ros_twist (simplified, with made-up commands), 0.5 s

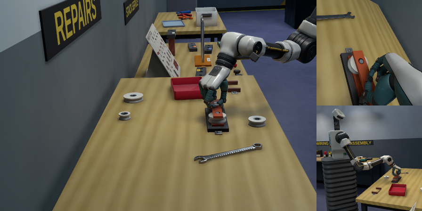R 527 -346 45, -1 -1 -100, 100 -3 -1, 4, tips 18 33 106, 19 59 108, 6 44 66, -10 40 59, -21 40 54. Base. Camera 1541 541 534, -62 -71 -33, -75 66 -4

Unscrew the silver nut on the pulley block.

twist: {linear: {x: 0.005, y: 0.003, z: 0.000}, angular: {x: 0.01, y: 0.00, z: 1.90}}
gripper: {position: 0.000}
thumb: {thumb_x: 0.000, thumb_y: 0.000, thumb_z: 0.000}
index: {index_x: 0.000, index_y: 0.000, index_z: 0.000}
middle: {middle_x: 0.000, middle_y: 0.002, middle_z: -0.006}
ring: {ring_x: 0.000, ring_y: 0.000, ring_z: -0.003}
little: {little_x: -0.001, little_y: 0.002, little_z: -0.004}
cmd_vel: {linear: {x: 0.000, y: 0.000}, angular: {z: 0.000}}
